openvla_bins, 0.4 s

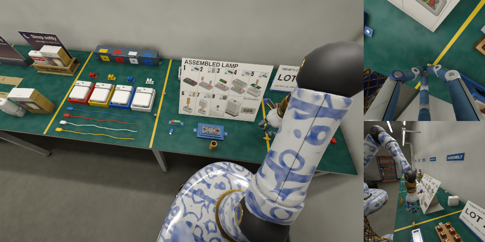R 409 38 774, 0 47 88, 99 9 -5, 9, tips 0 -11 147, 12 8 147, -10 6 146. Base. Camera 788, 0 -47 -88

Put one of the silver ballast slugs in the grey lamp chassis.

135 125 124 127 130 132 0 128 128 128 129 128 128 128 128 128 128 128 128
